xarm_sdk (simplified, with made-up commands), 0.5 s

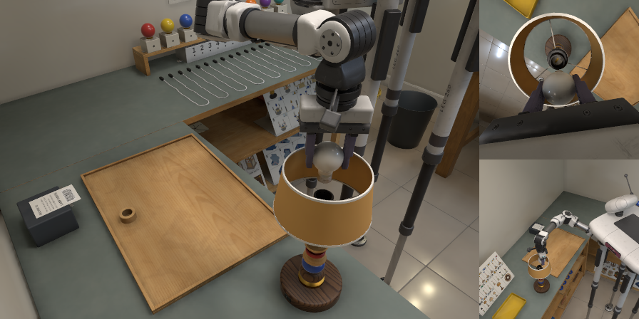R 361 513 345, 0 1 -100, 97 -22 0, 52. Base. Camera 580 1016 762, -10 -78 -61, -99 14 -3
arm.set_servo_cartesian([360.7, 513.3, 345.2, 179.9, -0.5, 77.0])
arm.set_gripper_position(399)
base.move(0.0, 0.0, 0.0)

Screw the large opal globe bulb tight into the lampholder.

arm.set_servo_cartesian([366.3, 533.9, 339.3, 179.9, -0.5, 77.0])
arm.set_gripper_position(338)
base.move(0.1, 0.1, 0.0)
